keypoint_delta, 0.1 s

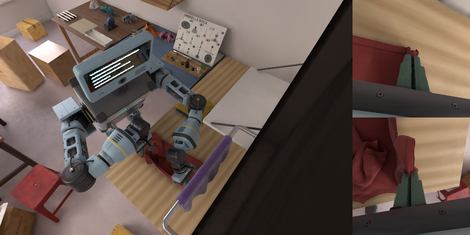R -216 934 448, -12 98 -14, -54 -19 -82, 3. L 23 1017 291, 27 86 -43, -59 -21 -78, 3. Base. Camera 1854, -3 81 58, 100 4 0

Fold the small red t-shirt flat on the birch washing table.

R525500532493498487495498497 L511501513497498497491498489 B500500500
